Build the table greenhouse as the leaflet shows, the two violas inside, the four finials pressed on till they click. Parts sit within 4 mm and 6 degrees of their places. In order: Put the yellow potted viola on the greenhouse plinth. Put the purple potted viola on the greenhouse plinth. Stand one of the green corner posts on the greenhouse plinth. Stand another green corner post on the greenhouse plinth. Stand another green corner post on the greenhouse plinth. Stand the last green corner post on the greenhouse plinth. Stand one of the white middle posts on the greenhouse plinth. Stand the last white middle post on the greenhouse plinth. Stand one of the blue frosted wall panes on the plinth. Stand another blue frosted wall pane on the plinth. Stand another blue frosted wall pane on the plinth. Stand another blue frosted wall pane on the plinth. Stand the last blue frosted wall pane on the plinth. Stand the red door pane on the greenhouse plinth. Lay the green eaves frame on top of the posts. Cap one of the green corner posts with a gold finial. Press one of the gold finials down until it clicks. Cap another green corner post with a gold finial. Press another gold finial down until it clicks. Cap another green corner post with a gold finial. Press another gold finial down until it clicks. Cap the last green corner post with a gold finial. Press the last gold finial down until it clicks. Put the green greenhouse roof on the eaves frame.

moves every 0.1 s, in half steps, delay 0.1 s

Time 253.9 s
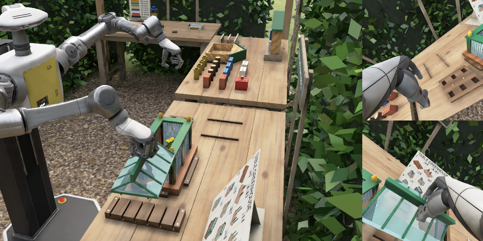C529 R466661485501600500597499475000t518539622i519562624m507549567r489547560e360614452 L485656673498600500404498527020t516474622i517424624m506453580r489457571e396615741

R504472612500502500500t500511496e566488532
R508476611t500511496e573494536
R514478611t500511496e576490542
R517482611t500511496
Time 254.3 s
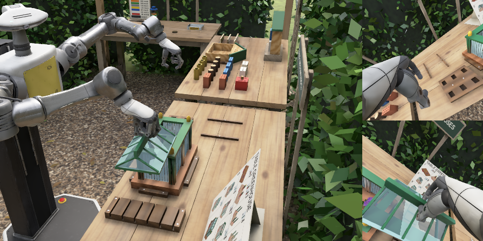C529 R467655508501600500597499474000t518539622i519562624m507549567r489547560e371612458 L485656673498600500404498527020t516474622i517424624m506453580r489457571e396615741

R518484610t500511496
R523486609t500511496
R525490609t500511496
R530496608500502500500t500511496e578492575
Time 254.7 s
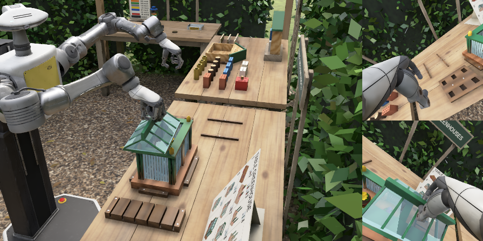C529 R471653530500600500597500474000t518539622i519562624m507549567r489547560e387610469 L485656673498600500404498527020t516474622i517424624m506453580r489457571e396615741

R530502605t500511496
R528510596t500511496
R523518582501500499500t500511496
R514522552t500511496
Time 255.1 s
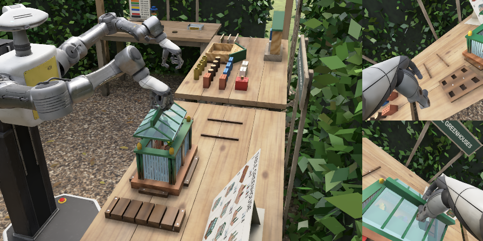C529 R477654552500600499596500473000t518539622i519562624m507549567r489547560e402609484 L485656673498600500404498527020t516474622i517424624m506453580r489457571e396615741

R507518526t500511496
R500510506t500511496
R497502500t500511496
Rt500511496
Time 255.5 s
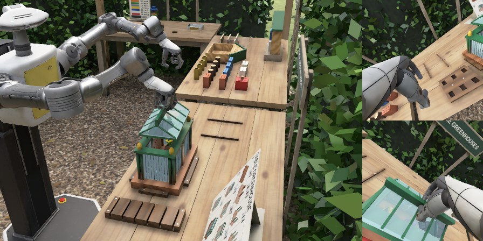C529 R480658560500600500596500473000t518539622i519562624m507549567r489547560e406612490 L485656673498600499404498527020t516474622i517424624m506453580r489457571e396615741

Rt500511496
Rt500511496
Rt500511496
R494496497t500511496
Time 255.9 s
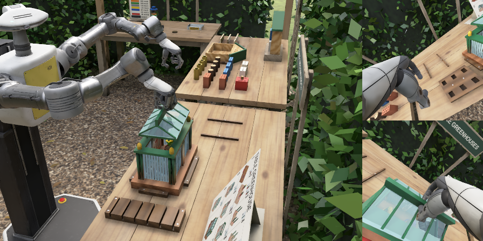C529 R480658560500600500596500473000t518539622i519562624m507549567r489547560e406613490 L485656673498600499404498527020t516474622i517424624m506453580r489457571e396615741

R496496496t500511496
R496496496t500511496
Rt500511496
Rt500511496
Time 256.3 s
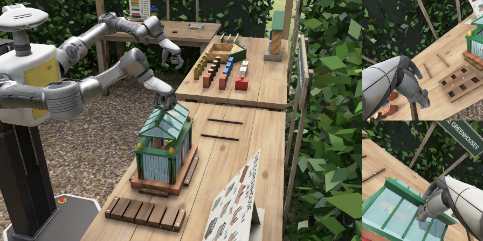C529 R480658559500600500596500473000t518539622i519562624m507549567r489547560e406613490 L485656673498600499404498527020t516474622i517424624m506453580r489457571e396615741

Rt500511496
R497500500500500503500t500511496
R497508500500502506500t500511496
R500520500500504508500t499511496
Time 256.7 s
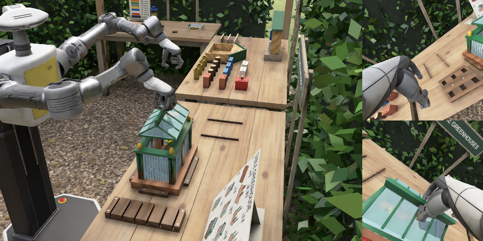C529 R480659559500600500596500473000t518539622i519562624m507549567r489547560e406613490 L485656673498600499404498527020t516474622i517424624m506453580r489457571e396615741

R501530499501504513500t499511496
R501532499499504511500t499511496
R499526499500502506500t499511496e507510507
R497520500t499511496e504506504
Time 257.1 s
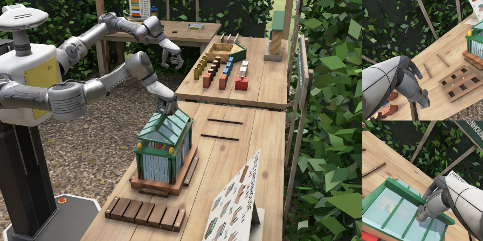C529 R480665560492600500595508470000t518539622i519562624m507549567r489547560e408615493 L485656673498600499404498527020t516474622i517424624m506453580r489457571e396615741

R496512498t499511496i502490496
R499508499t499511496
R504504496500500497500t499511495
R504502496499500493500t499511496i501489495
